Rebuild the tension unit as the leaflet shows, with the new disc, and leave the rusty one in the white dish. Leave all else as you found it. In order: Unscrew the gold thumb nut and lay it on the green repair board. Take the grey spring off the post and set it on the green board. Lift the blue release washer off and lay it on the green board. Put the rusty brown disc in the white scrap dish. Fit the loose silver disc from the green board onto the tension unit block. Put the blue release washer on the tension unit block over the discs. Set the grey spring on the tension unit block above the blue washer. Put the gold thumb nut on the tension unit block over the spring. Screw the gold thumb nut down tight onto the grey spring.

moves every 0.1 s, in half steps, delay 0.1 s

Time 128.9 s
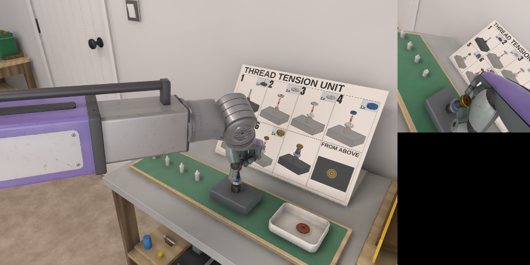C529 R522608399501600499509501600015t517524604i517571605m507536587r491531578l482532570e500555362

R499496502501364503500
R499496502501364503500t500501500i500499500
R499498502501364503500t500505500i500495500
R499496502501372503500
R499496502500410504500i501495500
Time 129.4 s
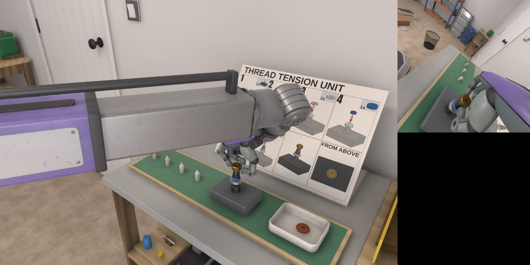C529 R522608399502600501415501553010t517527604i517568605m507536587r491531578l482532570e524555377

R498496499498456503500t500502500
Rt500498500i500499499
Rt500501499i501496498m500499498r500500498l501500499
Rt500504498i501494497m500498496r500499496l501499496
R501498498500524500500t500502499i501496498m500498496l502499496
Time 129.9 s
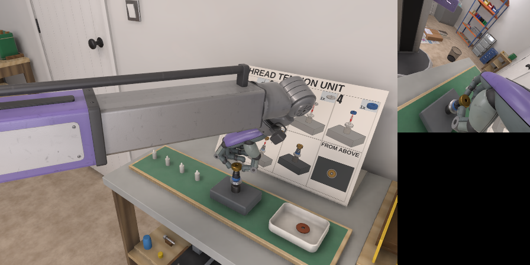C529 R522607399500600500406500535007t518528604i518565605m507535585r491531577l482532569e526555382

R499498497500570500500t500502500i500496499m500498496r500499496l501499496
R500498496500612500500m500498496r500499496l501499496
R501498494501632498500t500502499m500499496r500499496
R501498494501636498500t501503499i501495498m500499496r500499496l501500497
R499498495501636498500m500499496r500499496l501500497
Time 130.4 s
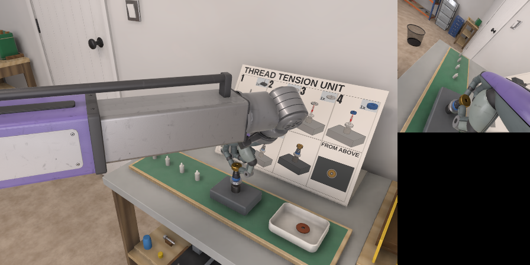C529 R522608399500600499463501593004t517529604i518565605m507533579r492529571l483531563e513555366

R499498495503636499500t501503499i501494497m500499496r500499496l501500497
R499498495501634498500t501504498i501493497m500499496r500499496l501500497
R499498495502634497500m500499496r500499496
R496498495500628496500r500500496l500500498
R496498495500622496500m500500497
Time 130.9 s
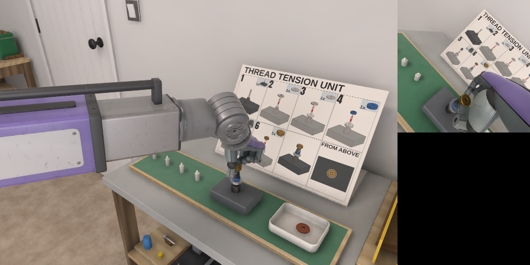C529 R522608398499600499566501575003t518530603i518565605m507531573r492528567l483531558e485555364

R495498497499616497500
R495498497499618497500
R497498498499624497500t500502499i501493497m500501498r500501497
R497498498499630497500
R497498498499636497500
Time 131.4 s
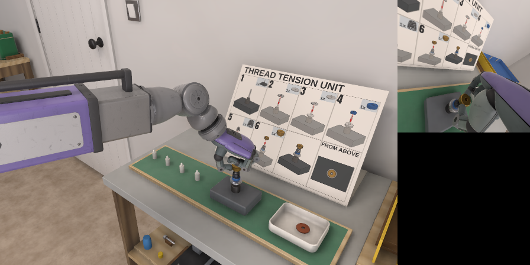C529 R522608398499600501599501484003t518530604i518565605m507532570r492529564l483531557e474555383

R497498498497636498500
R497498501497636501500
R497498501497636501500i501494498
R497498501497634501500
R499498502497632501500t499502499i501495498
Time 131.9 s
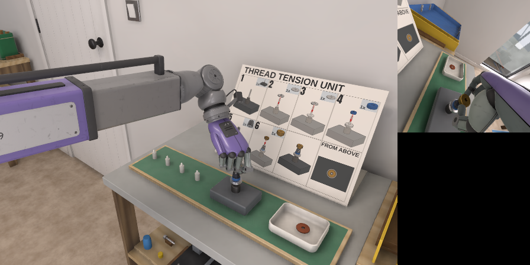C529 R521608398501600501529501404004t518530604i518564605m507532570r492529564l483531557e490555407

R500496500499594502500t499501499i500498499r500500499
R499496497499546502500t500499500i500500499r500500501
Ri500501500r499500500
R499498497499498502500t501499500r500500499
R499498497501460503500t501499499i500501500r500500499
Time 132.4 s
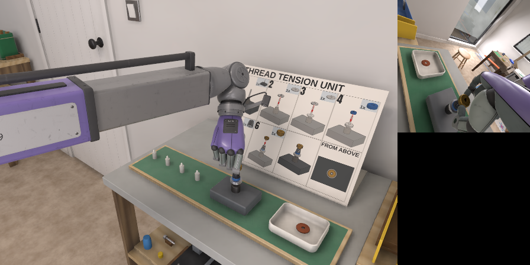C529 R521607399501600500488500401006t518528604i518566605m507532570r492529565l483530557e501555411

R500500496502414501500t500498500i499503500
R499498495500380500500t499495500i499505500
R499498495499368497500t499495500
R500496496501366498500t500497500m500500504r500500502l500500502
R500496496501364498500t499500500m500502509r499501507l500500505
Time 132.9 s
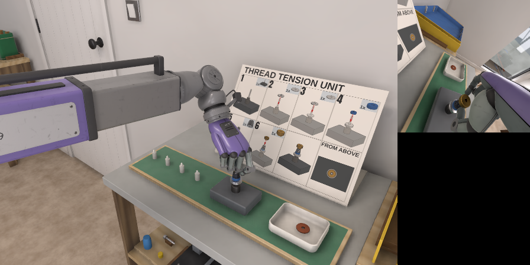C529 R521608398499600500570501429013t518523604i517571605m507532570r493529565l483530557e480555399

R502496497501364498500r499501506l500501509
R501498498501364498500m499502509l500501507
R503498499502370497500t500501500m499502508r500501503l500501504
R503496499504376498500m500501503r500501503l500501502
R504496498504380498500m500501503r500501503l500501502
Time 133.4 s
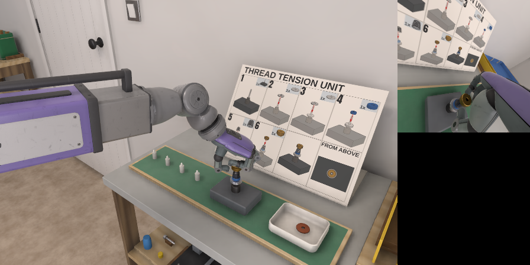C529 R522608398499600499596501530014t517524604i517571605m506535583r492531573l482531565e475555374

R504496498503382499500i500499500m500501503r499501503l500501502
R503496499503382499500r499501503l500501502
R503496502504374500500m500501503l500501502
R502496504503368502500
R501496503503364502500r500500501l500500502
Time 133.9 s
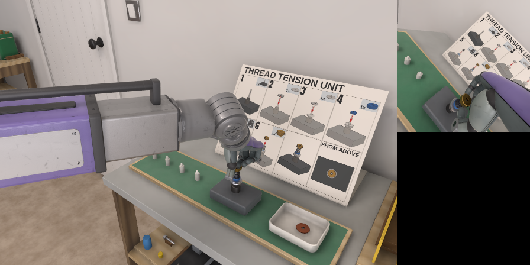C529 R522608398500600499525501597014t517525604i517571605m506536586r491532577l482533568e495555362

R501496503502364501500
R500496500502364501500
R499496502501364503500t500502500i500498500l501500502
R499498502501364503500t500505500i500495500
R499498502500380504500i501495500
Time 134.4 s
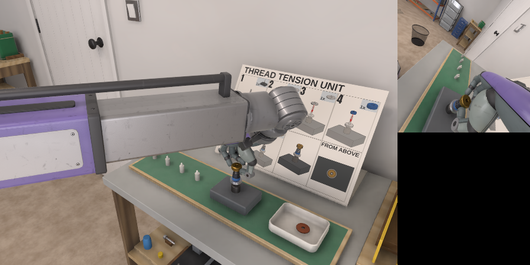C529 R522608399502600500424501564011t517526604i517569605m506536587r491532578l482532570e522555374

R497496501498424503500i500495500l500500501
R498496499t500498500i500499500
Rt500500499i500497499m500500499r500499498l501500500
Rt500503498i501495497m500498496r500499496l501499497
Rt500505498i501494497l502499496
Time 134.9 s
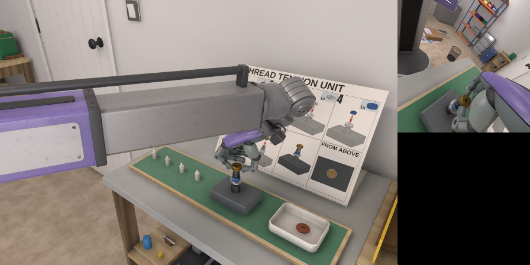C529 R522608399500600500407500536008t517528604i518565605m506536585r491531578l482532569e526555382

R501498498500536500500m500498496r500499496l502499496
R501498498500584500500t500507498i501493497m500498496r500499496l502500496
R501496498501620498500m500498496r500499496l501499496
R502496497503632499500t501506498m500499496r500499496l501499496
R502498497503634499500m500499496r500499496l501499496
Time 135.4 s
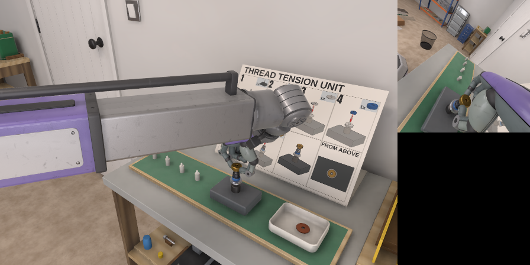C529 R522608399500600499450501586004t517529604i518565605m507533579r491530572l484530562e516555368

R500498496503634499500m500499496r500499496
R500498496501634498500m500499496r500499496l500500498
R498498496499636497500m500499496r500499496
R498498496499630497500
R498498496499622497500m500500497r500500496l500501499
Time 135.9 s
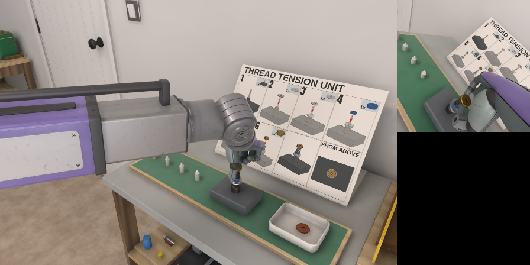C529 R522608398499600499556501583003t518530604i518565605m507531573r492528568l483530559e487555363

R498498496499616497500
R498498496499616497500
R497498498499620497500t499504498i501493497m500501498r500500497l501501500
R497498498498624499500
R497498498497630498500
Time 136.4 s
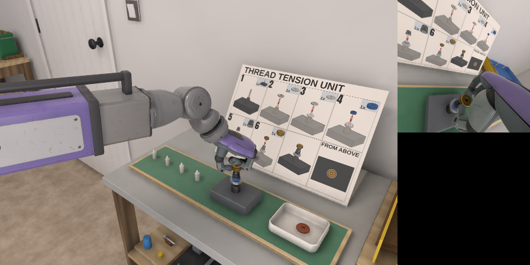C529 R522608398499600502600501499004t518530604i518565605m507532570r492529565l483531557e474555379

R498498496496636500500
R497498498496636500500
R498498499497636501500
R498498499497634501500
R497498501497636501500
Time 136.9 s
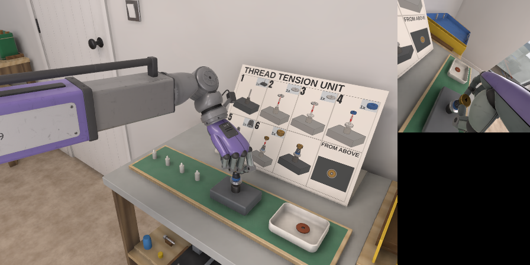C529 R521608398501600502543501410004t518530604i518565605m507532570r492529565l483531556e486555405

R497498501498622503500t500503498i501495498
R498496499498578503500t500501500i500499500r500500499l500500501
Rt500499500i500501500r500500501l500499500
Rr499500500l501500500
R499500497500488500500t500499500i500501500r500500499l501500500
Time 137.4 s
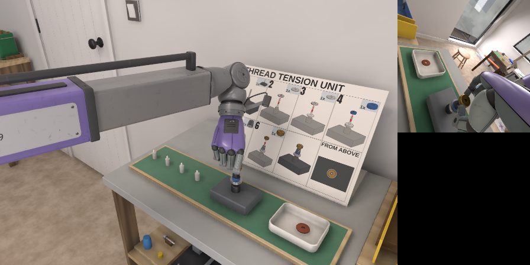C529 R521608399500600500487500401006t518529604i518566605m507532570r492529566l483531556e501555411

R499500497500446500500t500499500i500501500r500500499l500501500
R500500496500402500500t499496500i499503500
R499498495500374500500t499495500i500504500
R500496496500368500500t499497500i499503500m500501505r500500503l500500502
R502496497501364498500i500502500m500502509r500501505l500500508
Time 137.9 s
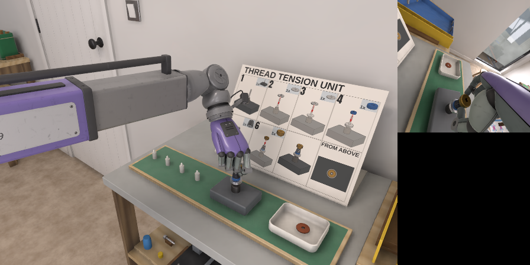C529 R521608398499600500558501418013t517524604i517570605m507533571r492529566l483532556e484556402

R502496497501362498500m500502509r500501505l500499509
R502496497501364498500m500503509r500501504l499500506
R501496498502366497500m500502507r500501503l500500506
R501498498504372498500m499502507r500501503
R502496497504378498500r500501503l500500505
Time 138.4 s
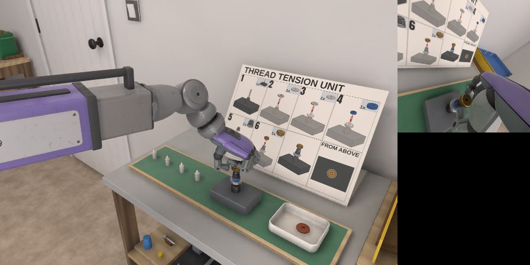C529 R521608398499600499599502516014t517524604i517571605m507536584r492530574l482531566e474555377

R504496498504382498500r499501503l500501502
R504496500504382498500m500500501r499501503l500501502
R504496500503378499500l500501502
R503496502503374499500r500500501l500501502
R503496502503366499500l500501502
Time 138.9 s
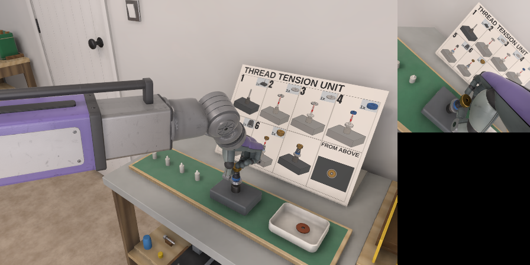C529 R522608398500600498540502591015t517524604i517571605m506536587r491532578l482532570e491555362

R502498501503364502500
R502496501502364501500
R499496502502364501500
R499496502501364503500t500504500i500496500
R499498502499364502500t500505500i500495500
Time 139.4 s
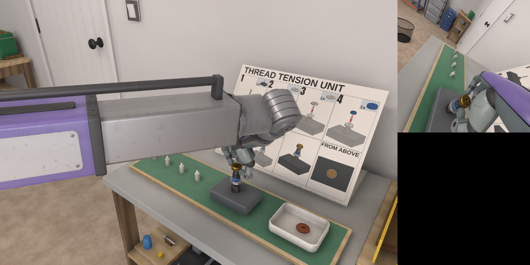C529 R522608399501600500435501576014t517525604i517571605m506536587r491531578l482532570e519555371

R500498500499390502500i500495500
R499496502501440503500i500496499
Rt500502499
R498498499499496502500t500498499
Rt500501498i501496498m500499498r500499498l501500499
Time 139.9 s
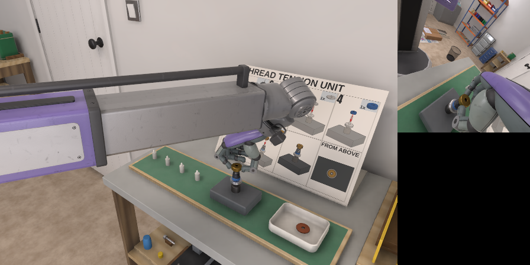C529 R522608399500600500407500536008t517528604i518566605m506536586r491531578l482532570e526556382

Rt500503498i501494497m500498496r500499496l501499496
R499498497500508500500t500505498i501493497m500498496l502499496
R499498497500550500500t500506498i501493497m500498496r500499496l502499496
R500498496500598500500i501493497m500498496r500499496l502500496
R500496496500626500500m500499496r500499496l501499496
